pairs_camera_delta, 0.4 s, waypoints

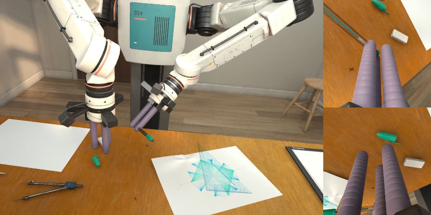R -156 102 618, -7 88 47, -100 -4 -7, 26. L -77 59 705, -66 74 -12, -75 -65 6, 11. Camera 463, 7 -88 -47

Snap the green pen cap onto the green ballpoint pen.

R: position x=-19 y=+54 z=+22 rotation rx=+0.0 ry=+0.9 rz=+0.4 | L: position x=+0 y=+0 z=+0 grip=-11
